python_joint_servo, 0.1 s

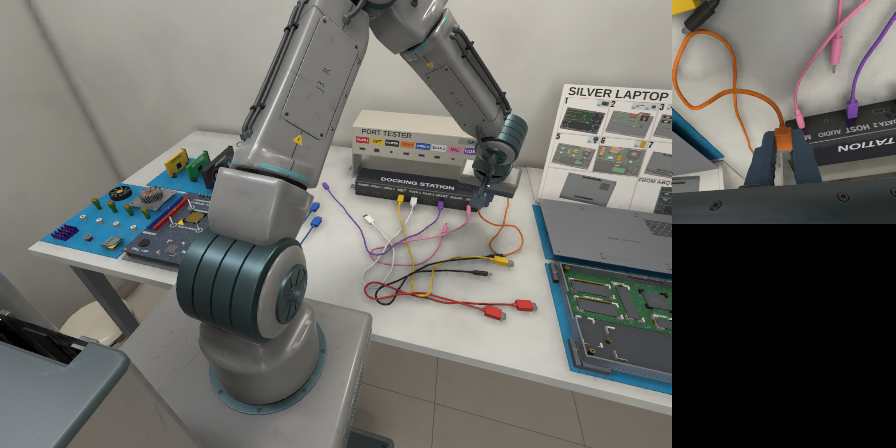R joints 5 44 -41 109 85 37 -94, 555 -303 84, 46 -8 -89, 17 99 0, 15. Torso joints 595. Base. Camera -144 -176 550, 73 24 -64, 29 -96 -3
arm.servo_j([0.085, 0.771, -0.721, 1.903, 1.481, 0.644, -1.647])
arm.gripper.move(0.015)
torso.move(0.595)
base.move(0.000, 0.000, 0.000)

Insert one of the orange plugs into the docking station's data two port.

arm.servo_j([0.006, 0.656, -0.708, 2.147, 1.643, 0.557, -1.862])
arm.gripper.move(0.000)
